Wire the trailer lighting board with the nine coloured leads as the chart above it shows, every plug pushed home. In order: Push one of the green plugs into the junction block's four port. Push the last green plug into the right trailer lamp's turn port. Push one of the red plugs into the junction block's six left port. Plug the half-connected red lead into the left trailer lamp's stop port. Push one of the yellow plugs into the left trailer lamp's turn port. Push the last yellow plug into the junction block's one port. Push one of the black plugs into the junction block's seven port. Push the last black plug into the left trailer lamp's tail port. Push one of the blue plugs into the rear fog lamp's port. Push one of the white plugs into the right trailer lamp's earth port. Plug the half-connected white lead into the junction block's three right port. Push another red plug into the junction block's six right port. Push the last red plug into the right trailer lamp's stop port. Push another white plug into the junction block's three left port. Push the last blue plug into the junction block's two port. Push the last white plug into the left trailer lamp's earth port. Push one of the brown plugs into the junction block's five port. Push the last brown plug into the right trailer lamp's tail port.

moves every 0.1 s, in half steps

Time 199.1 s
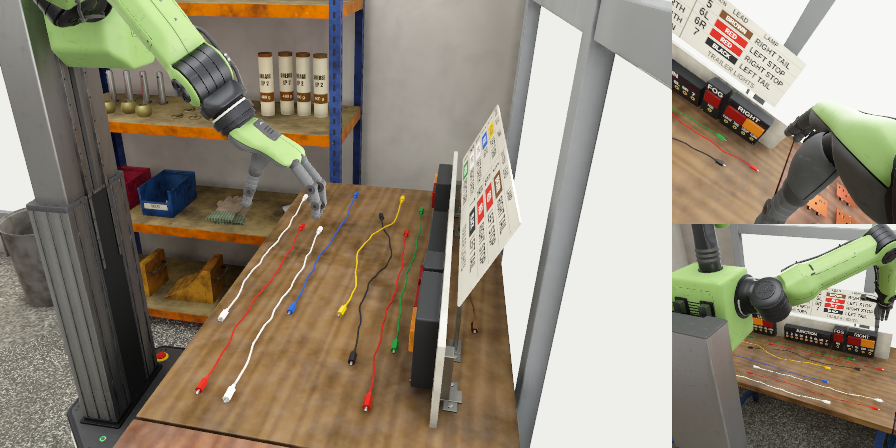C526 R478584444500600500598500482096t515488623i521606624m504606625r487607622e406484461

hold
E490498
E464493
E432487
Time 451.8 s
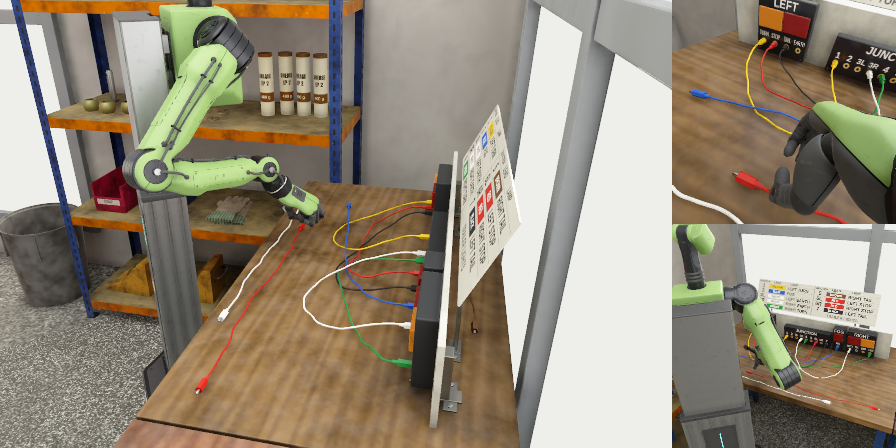C526 R477663590498592539599507489007t518531606i518563608m506543574r490541566e395602531

R476522513506488486500
R490512504504494492500
hold
R500500498500500500500
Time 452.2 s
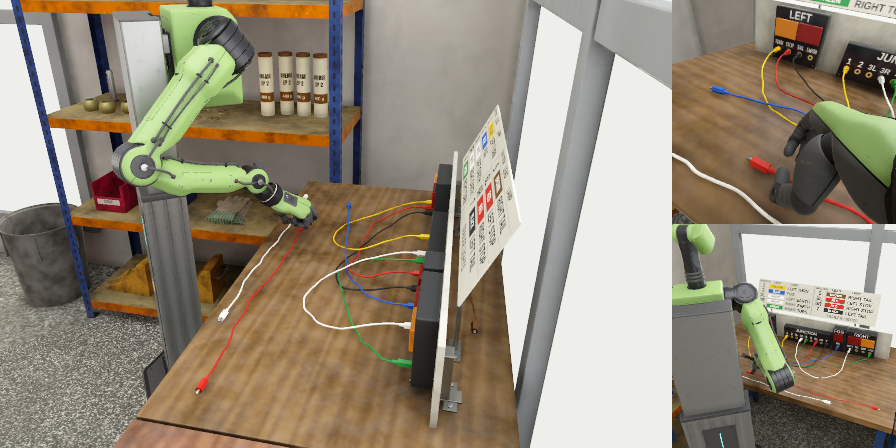C526 R474666592502591541600500495007t518531606i518563608m506543574r490541566e390600534

hold
R500502502
R500512506
R500524510500502500500
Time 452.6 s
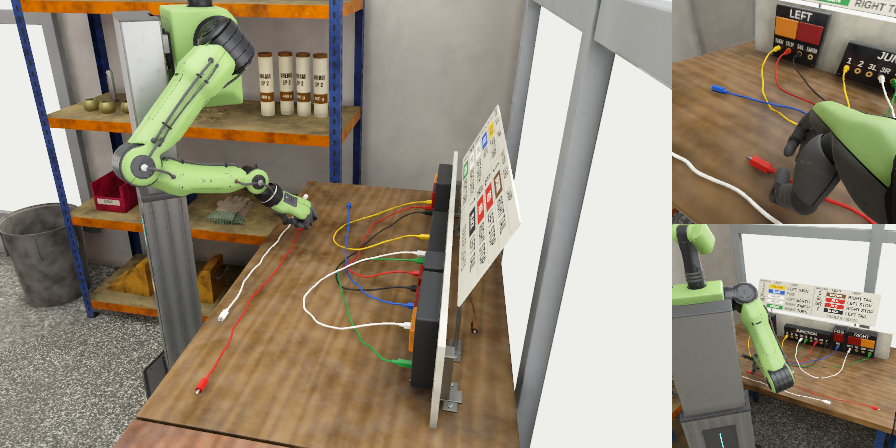C526 R474667592502591541600500494007t518531606i518563608m506543574r490541566e389601535

R500530514500504500500
R500530516
R502526510
R500520504498500500500
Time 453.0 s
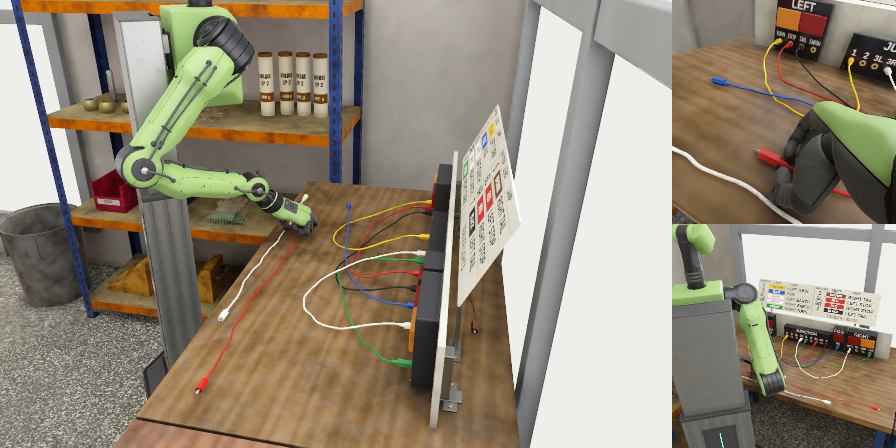C526 R474674595503591541600500492007t518531606i518563608m506543574r490541566e388605543

R500510500
R500504500
Rt500504500i500496500
Ri500495500
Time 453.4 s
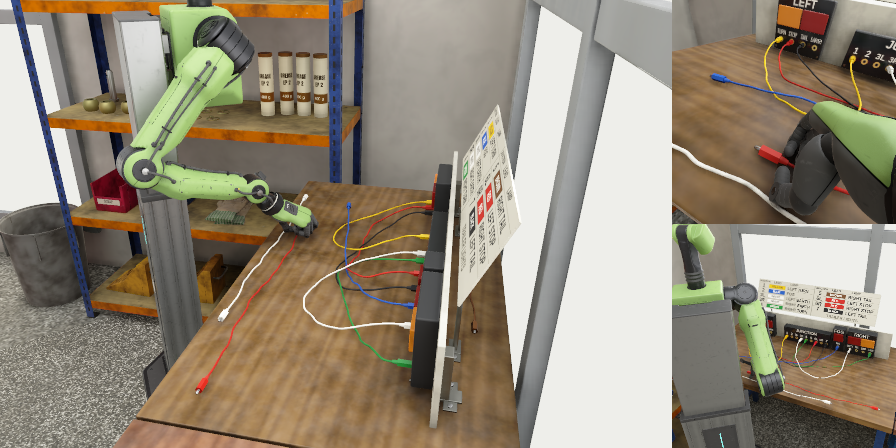C526 R475674595503591540600500493005t518533606i518561608m506543574r490541566e388605543

hold
Rt499499500i500499500
Rt500503498i501496498m500500499r500500498
Rt500508496i501492495m501500497r500500497
Rt501511495i502489494
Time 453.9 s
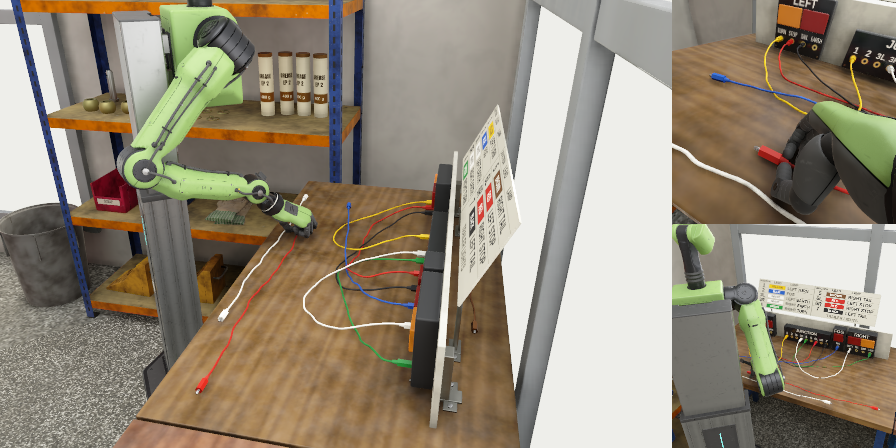C526 R474675595503591540600500493000t518537604i519556606m506543573r490541565e388605543

Rt500507497i501493497m500500497r500500497
Rt500503499i500496499m500500497r500500497
Rt500502500i500497500m500500497
Rm500500497r500500497
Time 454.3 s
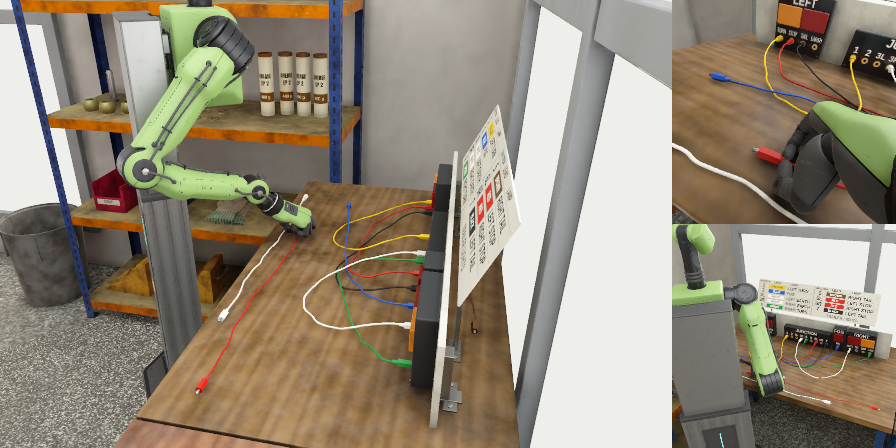C526 R474675595503591540600500493000t518538605i519555606m507543569r490541561e388605543

Rt500503499i500496499m500500497
Rt500505498i501495498m500500497r500501497
R500502500t500507497i501494497m500500497r500501497
Rt501508496i502493496
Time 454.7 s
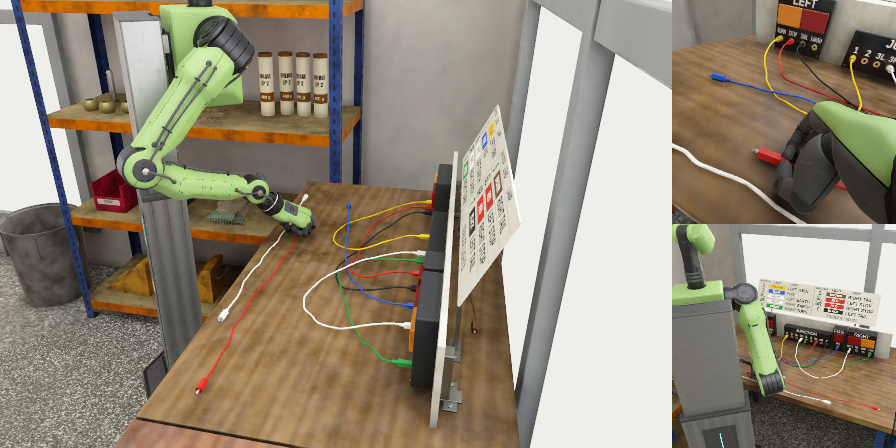C526 R475675595503591540600500493000t518538605i519555607m507543565r490542558e388605543

Rt501509496i502491496m500501498r500501498
Rt501510495i502490495
Rt501511494m500501499
Ri500489494m500501499
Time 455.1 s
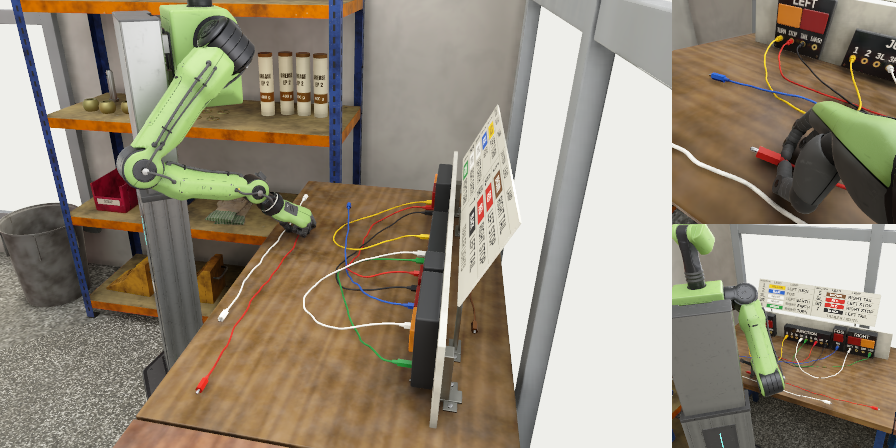C526 R474675595503591540600500493000t518538605i520554607m507544563r490543556e388605543

R500500500
R500486500502500498500
R502468500504498496500t501510495i501491495r500501500
R506444500504496494500t501506497i501494497
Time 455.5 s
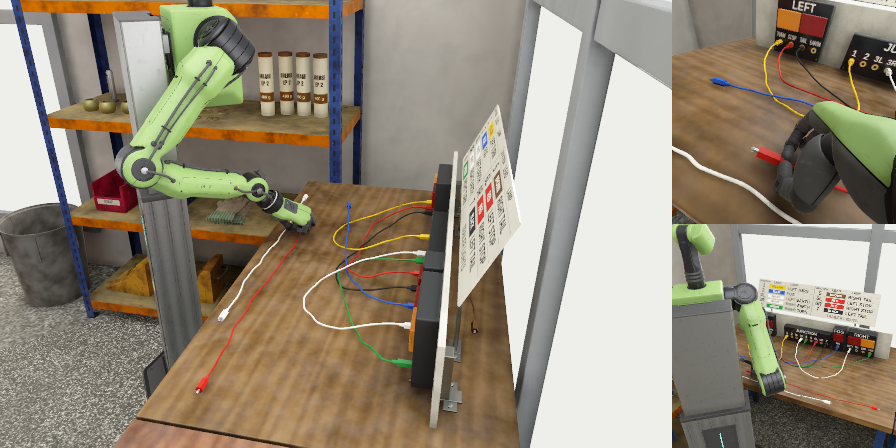C526 R475672595504591541600499493000t518538605i520554607m507545562r490543556e388604542

R510430502506494492500t500505498i500495498
R516426502506494492500
R522430501506494494500
R522452497504498500500t501506497
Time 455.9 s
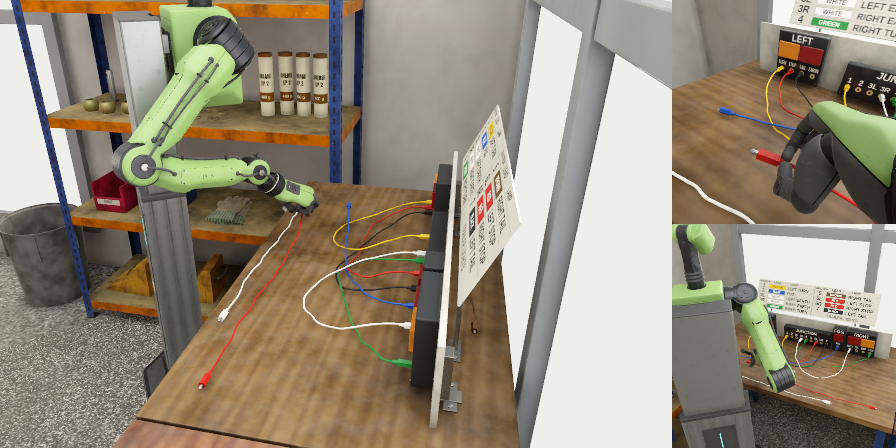C526 R478657595507589545600494497000t517538606i519554608m507545562r490543556e391600532

R520474496502504504500
R512490498502504504500
hold
R500500502
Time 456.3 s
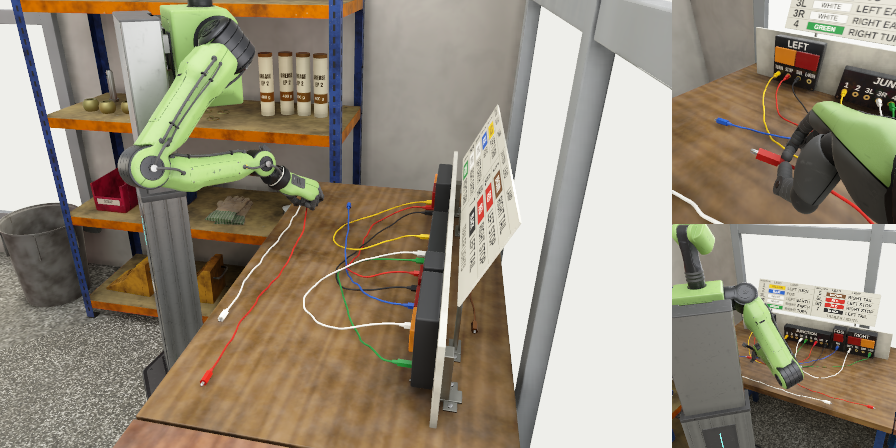C526 R481653595506588546600496495000t517538606i519554608m507545562r490543556e396600527

hold
hold
hold
B502500495
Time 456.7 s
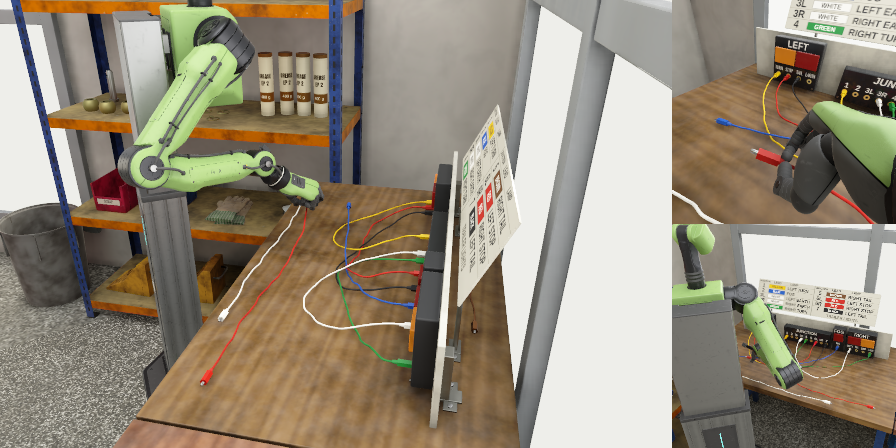C526 R481653595506588546600496495000t517538606i519554608m507545562r490543556e396600528

B509500481
B519499463
B526499448
B529499444
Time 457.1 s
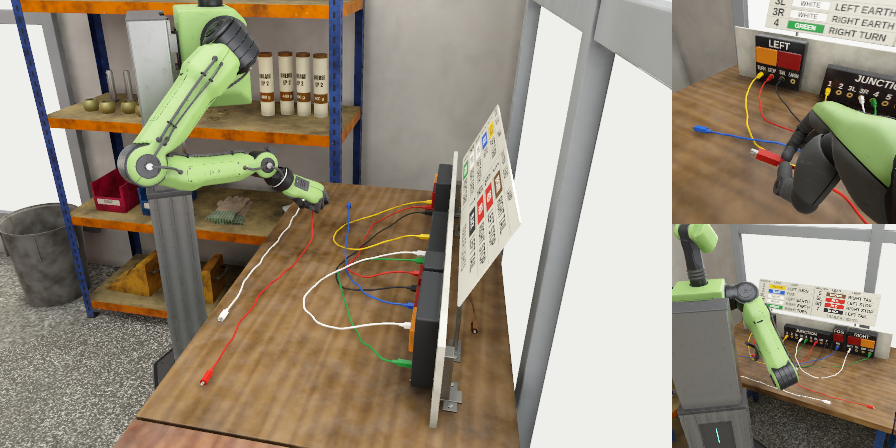C526 R486653589511588545599496484000t517538606i519554608m507545562r490543556e394600531

R502502500 B526499450
B519499461
B509500480
hold
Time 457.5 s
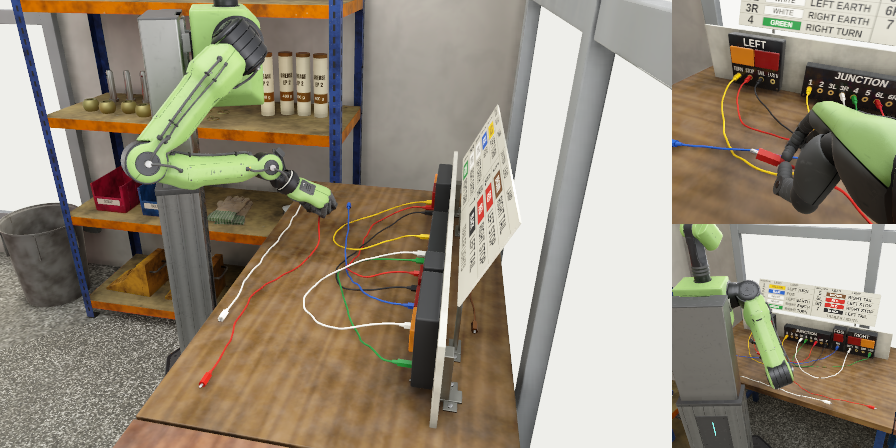C526 R490653584515588544597496474000t517538606i519554608m507545562r490543556e393600536

hold
hold
hold
hold
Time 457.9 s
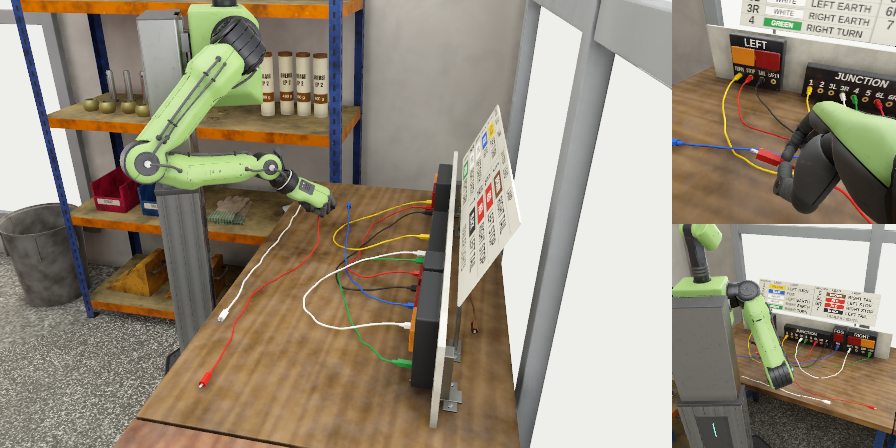C526 R490653584515589544597496475000t517538606i519554608m507545562r490543556e393600536

hold
hold
R504498491500506508500
R509496479500514516500
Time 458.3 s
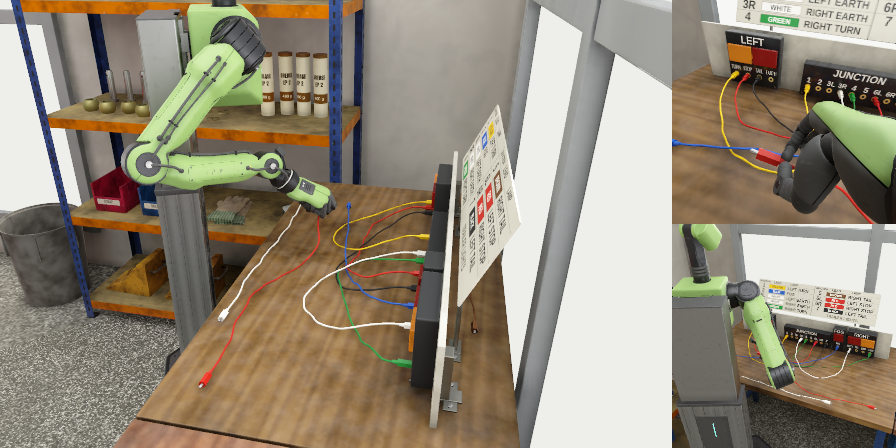C526 R490653583513589544596500472000t517538606i519554608m507545562r490543556e394600535

R522498456497524523500
R533504433490534527500
R546508415485542524500t501507497i501494497
R552510408482544519500t501508496i501493496
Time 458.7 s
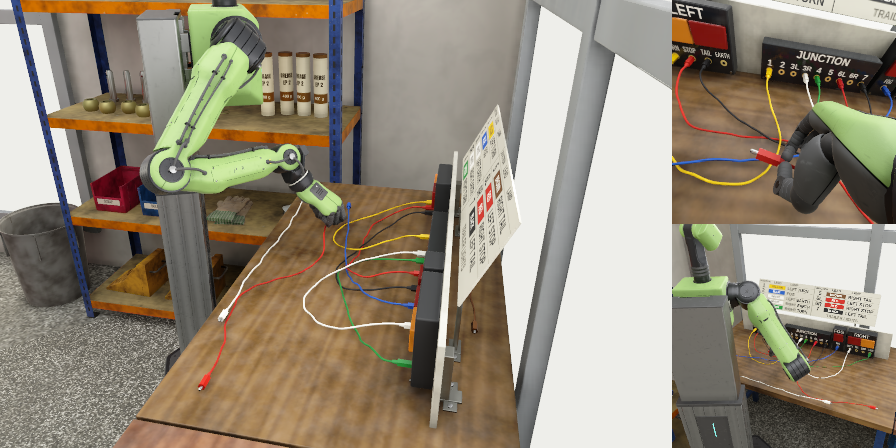C526 R497654567507593535585513448000t517538606i519554608m507545562r490543556e409601523

R554508407480544513500t502509495i502492495
R556504407481546509500t502511494i502491494
R557504404482548504500t502512494i502490494
R557502404484550502500t502513493i501489493
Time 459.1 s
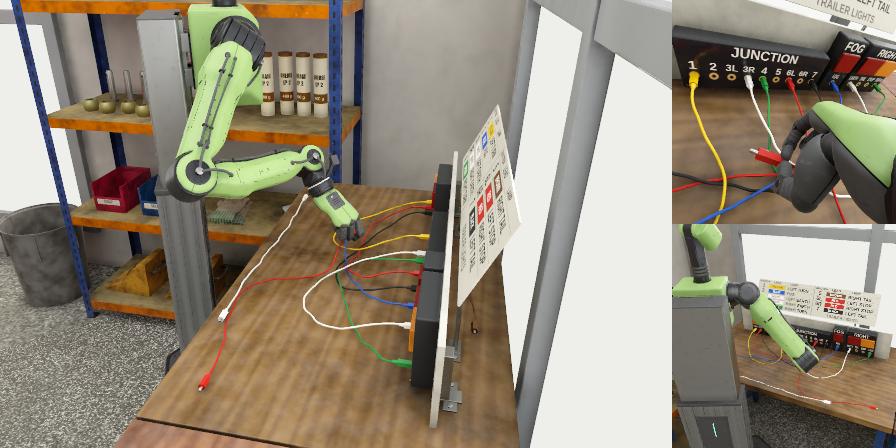C526 R509656547512597519561508421000t517539606i520554607m507545562r490543556e424602516

R556500405485554499500
R554500405486556495500
R551502410490556494500
R546506417492558494500
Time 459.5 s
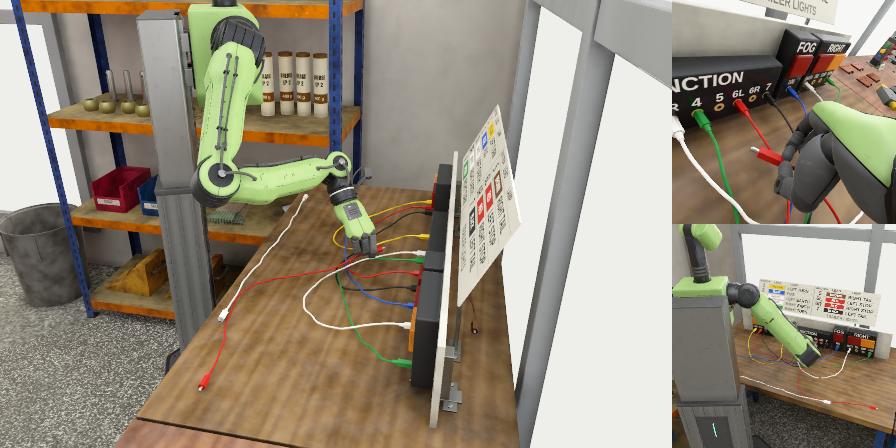C526 R520657528520598505525500403000t517539606i519554607m507545562r490543556e436604516

R542512426498558490500
R537516438500558490500
R532522451502556491500
R529526466506550492500
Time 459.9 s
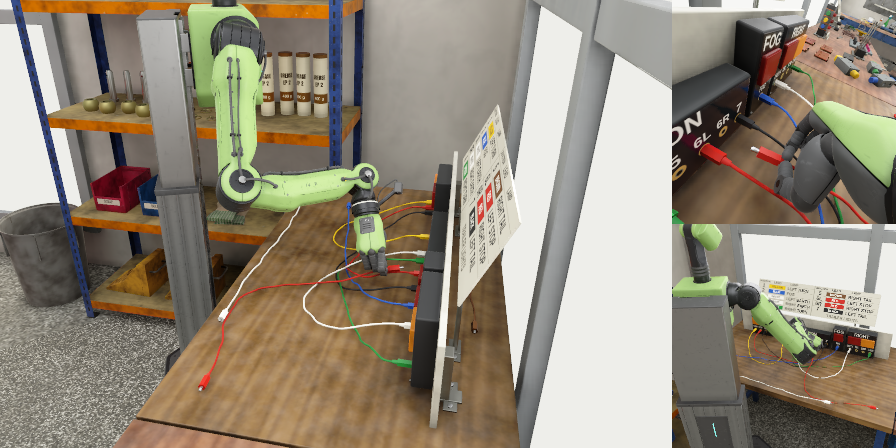C526 R528661516526596496483501401000t517539606i519554607m507545562r490543556e447609521

R522524480506540492500
R517518492505528495500t502510494i502490494
R507510496503514497500t502509495i502491495
Rt501505497i501495497
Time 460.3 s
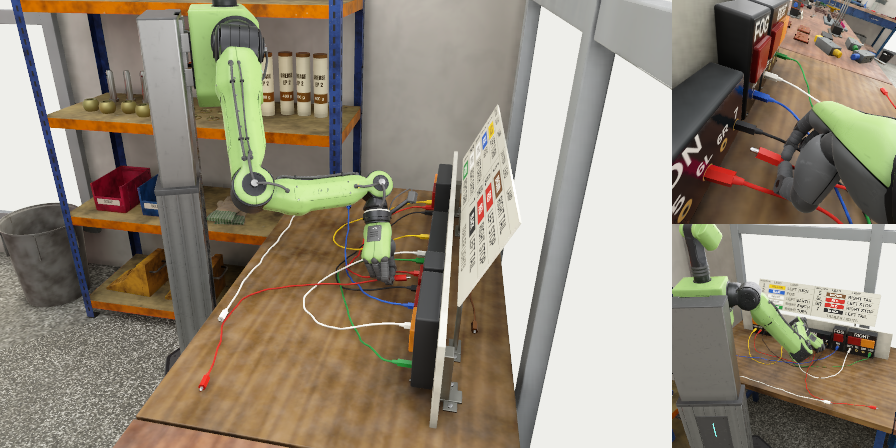C526 R532665514529596495466505406000t517539606i520554608m507545562r490543556e454613526

R498500500500500500500
R500498500t501506497
hold
R502500500
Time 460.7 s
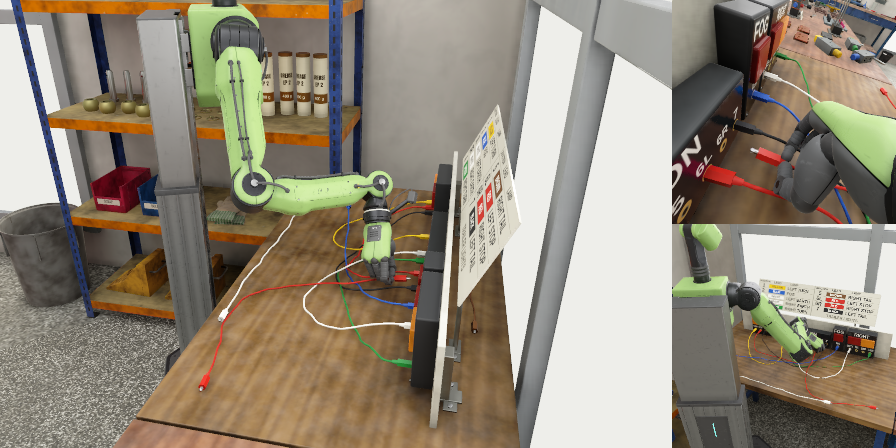C526 R532665514528596494466505406000t517538606i519554608m507545562r490543556e454613526

R511500495500500508500
R523498493502498516500
R532498495503498520500
R530498497504498518500
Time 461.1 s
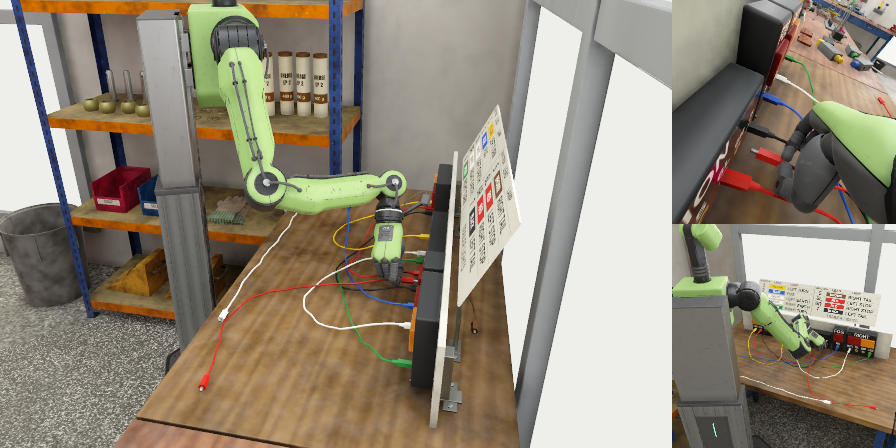C526 R536665513518598496467502406000t517538606i519554608m507545562r490543556e461613529

R522496497503498512500
R514496497
R512498497502500500500
R514500499
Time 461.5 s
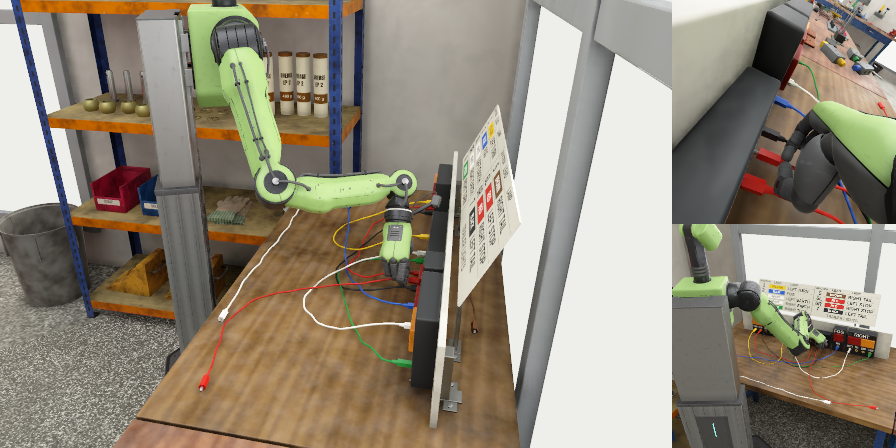C526 R539664512514599498467503406000t517538606i519554608m507545562r490543556e466613531

hold
Rt502507496i501493496
Rt502509496i501492496
Rt503510495i502491495
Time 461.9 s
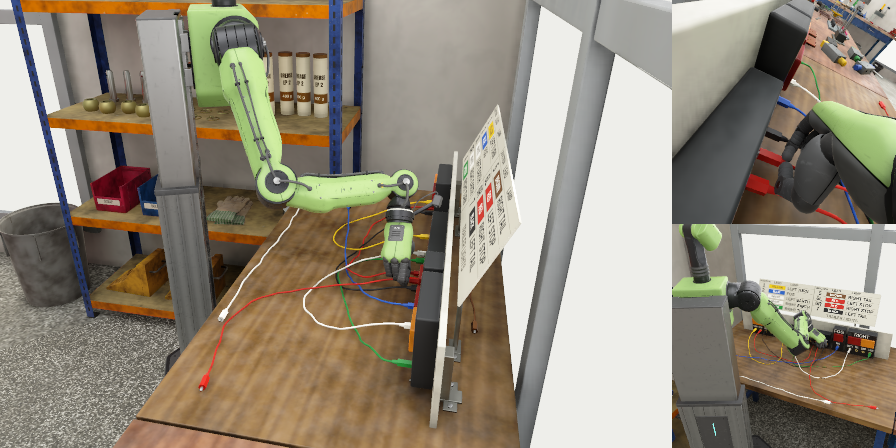C526 R540664512514599498467503406000t516538606i519554608m507545562r490543556e467613531

R506498499t503512494i502489494
R512498497t503513493i502488493
R519496495501498498500
R526496496501498496500t503513492i501488492
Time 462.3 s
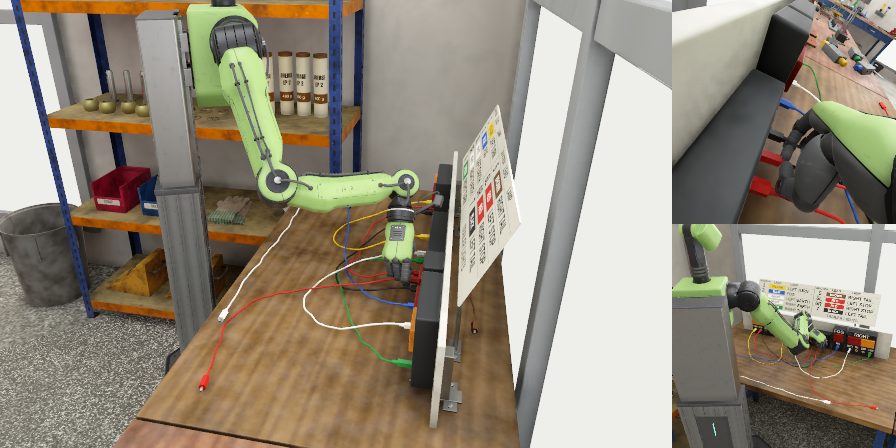C526 R540664512515599499467503406000t515539606i520554608m507545562r490543556e468613532

R530496495
R524498498
hold
hold
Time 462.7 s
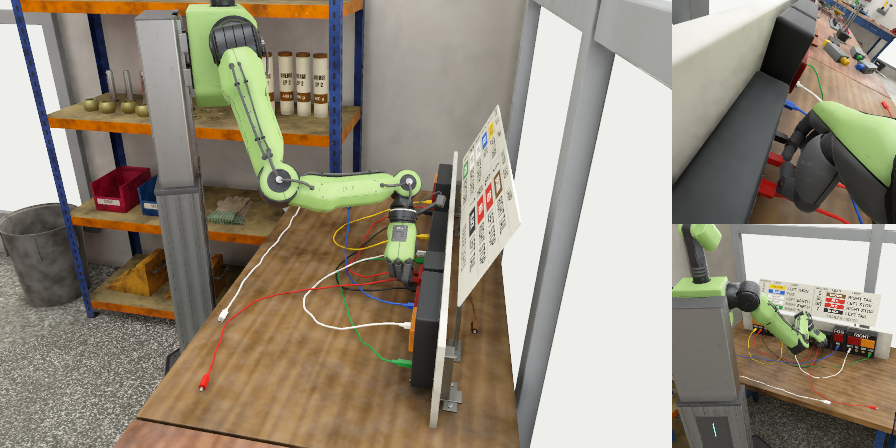C526 R541664512515599499467504406000t515539606i519554608m507545562r490543556e469613532

R512498497
R502500500500500500500
R500500500499500502500t504508495i502492495m500499503r500499502
R498500500t503500498i500500498m500498507r500497506
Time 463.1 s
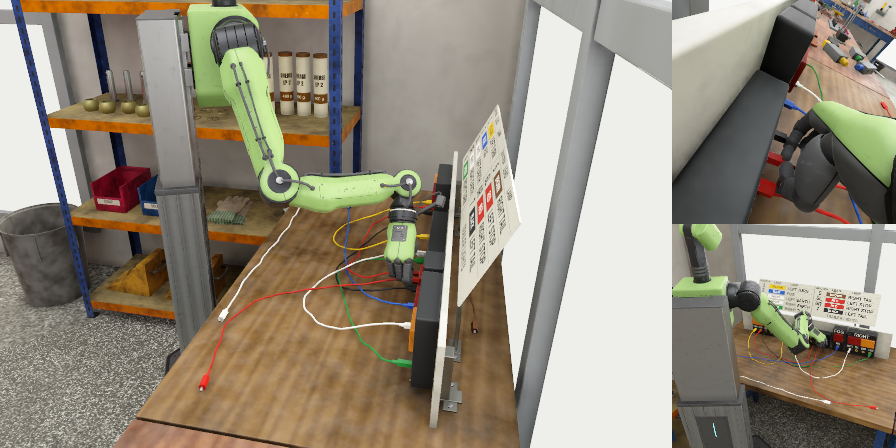C526 R541664512514599499467504406000t516539606i521554608m507544564r490543557e468613532

R498500500t502495500i499505500m500500508r500499507
R501500498t501494500i498506499m500500509r500499506
Rt501494501i499506500r500499505
Ri498505501
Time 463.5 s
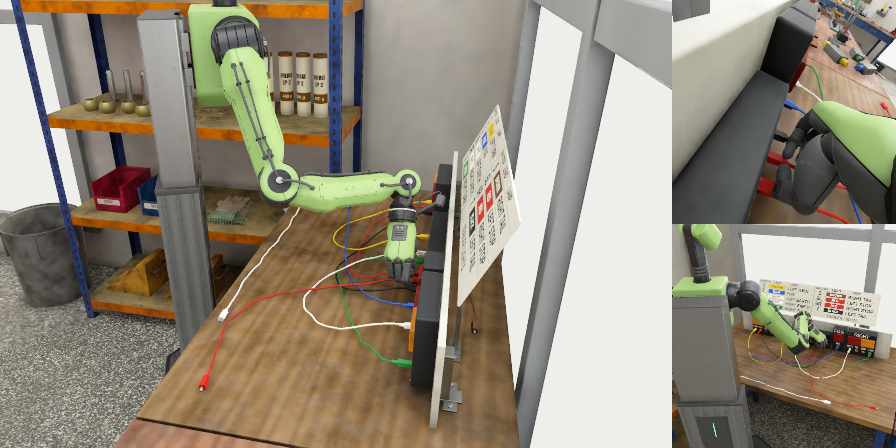C526 R541664512515599499468504405002t517534606i519559606m507544574r490540565e468613532

Rt501497501i498505502
R498500499t501495501i498507502
R494488499499500502500i498507501
R485472497495502503500t500498500i498506501
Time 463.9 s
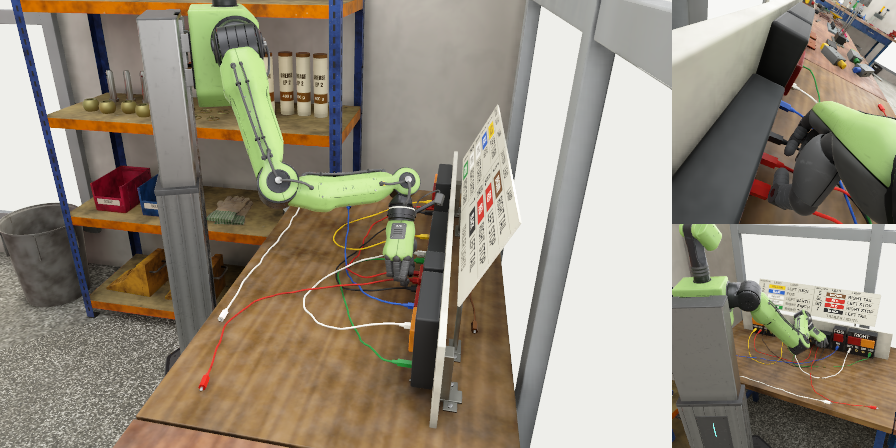C526 R540662512514599497467502405010t518529607i517565608m507544574r490540566e468612531

R477456489491502504500t500501500i499500500
R469450481487504505500t499502500i500497500
R473460473486502501500
R479478474489502498500
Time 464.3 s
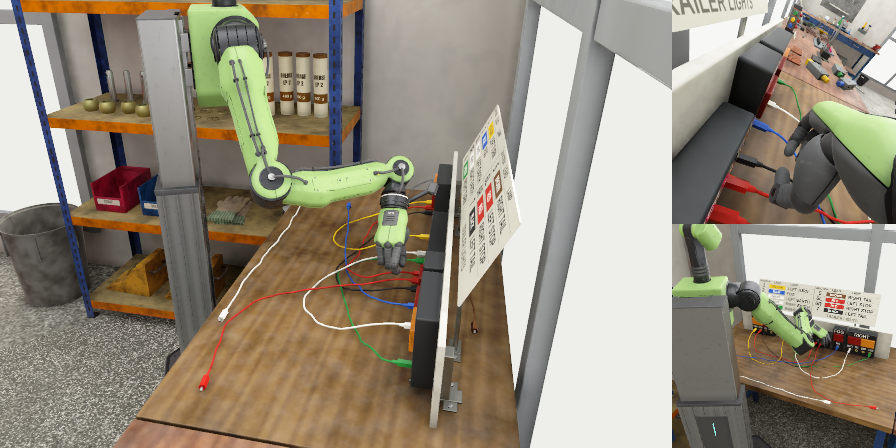C526 R534653507512599488466493406008t517531607i518564608m507544574r490540566e464610525

R490490484494500499500
hold
hold
hold
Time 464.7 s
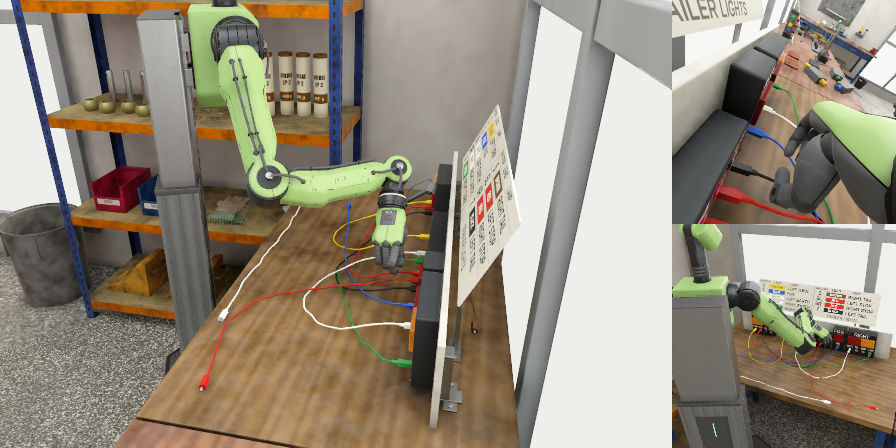C526 R534653505512598487466492406008t517531607i518563608m507544574r490540566e463608524

hold
hold
hold
R502500501
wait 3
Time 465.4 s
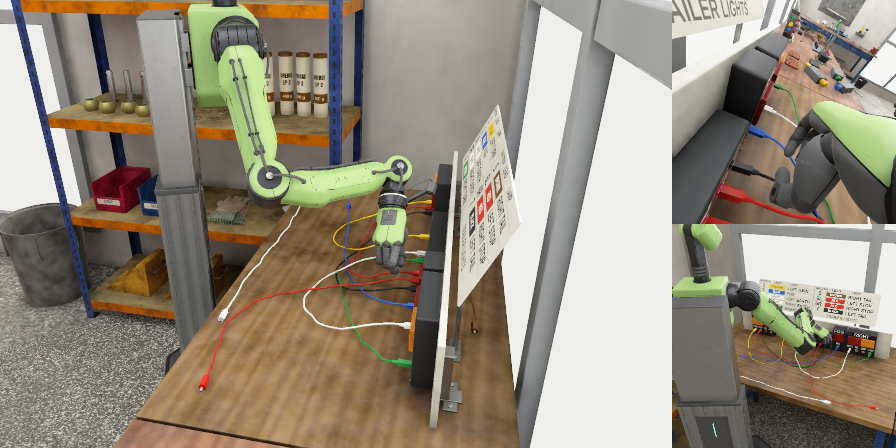C526 R534653505512598487466492406008t517531607i518563608m507544574r490540566e463608524

B500500497
B500500488
B500500473
R498500499 B500500458
